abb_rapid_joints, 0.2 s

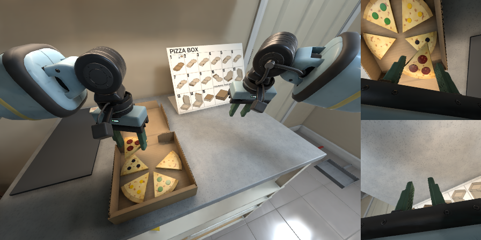R joints 133 37 -84 96 -95 92 -122, 593 -182 104, 31 1 -95, -1 100 1, 30. L joints 132 39 -82 113 102 -100 70, 453 156 81, 0 0 -100, 9 100 0, 61. Torso joints 329. Base. Head 3 39. Camera 224 4 361, 78 4 -63, 5 -100 0
T_ROB_R: MoveAbsJ [132.8,37.3,-83.9,96.1,-95.4,91.7,-121.9], vmax, fine, tool0;
T_ROB_R: g_MoveTo 30.0;
T_ROB_L: MoveAbsJ [131.6,39.4,-81.9,113.3,102.1,-99.9,70.1], vmax, fine, tool0;
T_ROB_L: g_MoveTo 60.6;
Set_torso [329.1];
Set_base [0.0,0.0,0.0];
Set_head [2.8,39.0];

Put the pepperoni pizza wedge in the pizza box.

T_ROB_R: MoveAbsJ [132.9,37.3,-83.8,96.1,-95.4,91.8,-121.9], vmax, fine, tool0;
T_ROB_L: MoveAbsJ [132.5,33.8,-83.0,110.0,102.3,-98.4,82.3], vmax, fine, tool0;
T_ROB_L: g_MoveTo 55.1;
Set_torso [328.2];
Set_head [2.7,38.9];
